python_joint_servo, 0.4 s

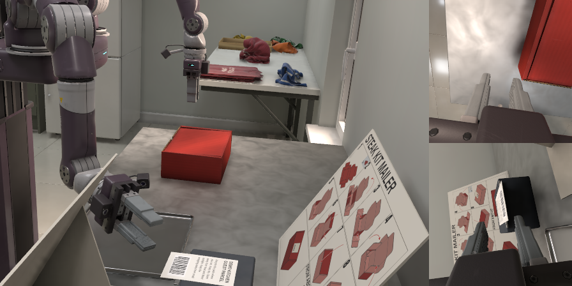R joints 53 72 31 74 -14 -76 83, 444 -604 97, 77 -61 -19, -23 1 -97, 40. L joints -6 17 48 92 -1 23 5, 406 150 157, 1 1 -100, -4 -100 -1, 30. Torso joints 805. Base. Camera 611 -1359 526, -8 94 -32, 99 11 6
right.servo_j([0.920, 1.258, 0.537, 1.284, -0.252, -1.320, 1.452])
right.gripper.move(0.040)
left.servo_j([-0.113, 0.301, 0.838, 1.597, -0.017, 0.394, 0.092])
left.gripper.move(0.030)
torso.move(0.805)
base.move(0.000, 0.000, 0.000)

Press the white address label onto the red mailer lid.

right.servo_j([0.891, 1.401, 0.425, 1.098, -0.234, -1.166, 1.487])
left.servo_j([-0.113, 0.300, 0.838, 1.598, -0.017, 0.394, 0.091])
